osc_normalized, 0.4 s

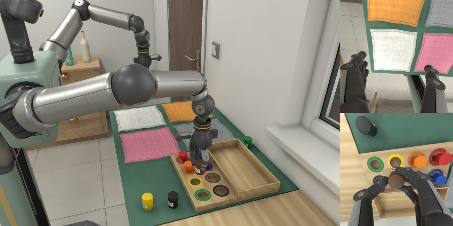R 601 -249 113, -1 0 -100, 4 100 0, 32, tips 0 -25 145, 23 7 146, 0 24 147, -23 9 147. L 520 355 227, 0 0 -100, 0 -100 0, 126, tips 0 76 145, 23 -74 147, 0 -74 147, -23 -74 147. Base. Camera 298 -966 721, 23 86 -46, 96 -27 -2

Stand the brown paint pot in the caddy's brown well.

[0.284, -0.002, -0.106, 0.000, 0.000, 0.044, 0.73, 0.000, 0.000, 0.000, 0.000, 0.000, 0.000, 0.000, 0.000, 0.000, 0.000, 0.000, 0.000, 0.000, 0.002, -0.001, 0.000, 0.000, 0.000, -1.00, 0.000, 0.000, 0.000, 0.000, 0.000, 0.000, 0.000, 0.000, 0.000, 0.000, 0.000, 0.000, 0.000, 0.000, 0.000]
